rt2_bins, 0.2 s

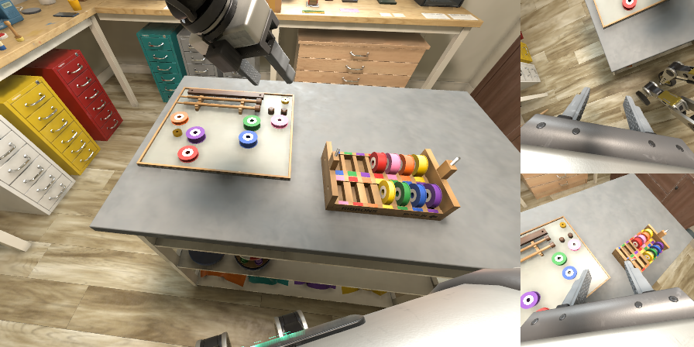R 452 -120 244, 16 -62 -77, -71 -62 35, 60. L 335 327 217, 31 -15 -94, -79 -59 -17, 61. Base. Head -14 52. Camera 113 -18 429, 60 -15 -79, -24 -97 0

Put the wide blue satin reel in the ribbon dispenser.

0 148 137 94 117 102 119 115 128 128 128 128 128 128 114 128 128 128 128 128
